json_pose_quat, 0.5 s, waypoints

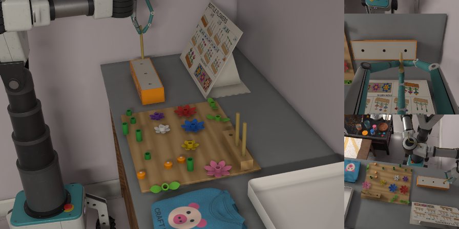R 469 277 1022, 0 -1 -100, 41 91 -1, 7, tips 0 -10 198, 8 5 199, -9 5 199. Base. Camera 402 -1555 1709, 8 85 -52, 99 -13 -5
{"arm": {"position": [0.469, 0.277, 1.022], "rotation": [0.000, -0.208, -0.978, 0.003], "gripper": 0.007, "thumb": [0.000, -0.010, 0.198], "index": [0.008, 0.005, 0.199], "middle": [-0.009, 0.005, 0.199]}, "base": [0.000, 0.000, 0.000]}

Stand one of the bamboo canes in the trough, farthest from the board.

{"arm": {"position": [0.460, 0.295, 1.019], "rotation": [-0.001, -0.208, -0.978, -0.001], "gripper": 0.000, "thumb": [0.000, -0.002, 0.195], "index": [-0.005, -0.002, 0.194], "middle": [0.003, -0.003, 0.194]}}
